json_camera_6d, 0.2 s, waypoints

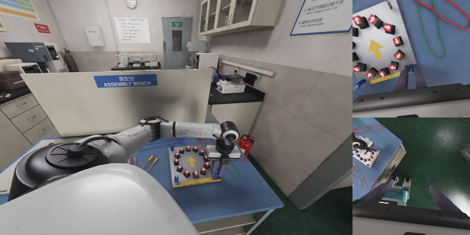R 311 77 -28, 0 85 53, 59 43 -68, 128. L 195 271 577, 0 85 53, 100 2 -2, 18. Base. Head 54 32. Camera 575, 0 -85 -53
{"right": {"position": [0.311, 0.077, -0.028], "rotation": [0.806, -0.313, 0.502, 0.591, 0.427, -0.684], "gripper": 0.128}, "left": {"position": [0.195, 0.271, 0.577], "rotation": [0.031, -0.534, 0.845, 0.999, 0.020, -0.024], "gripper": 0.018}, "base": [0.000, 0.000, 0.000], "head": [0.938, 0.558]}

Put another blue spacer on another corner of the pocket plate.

{"right": {"position": [0.311, 0.077, -0.028], "rotation": [0.806, -0.313, 0.502, 0.592, 0.427, -0.684], "gripper": 0.128}, "left": {"position": [0.195, 0.271, 0.578], "rotation": [0.031, -0.534, 0.845, 1.000, 0.019, -0.025], "gripper": 0.033}, "base": [0.000, 0.000, 0.000], "head": [0.937, 0.558]}
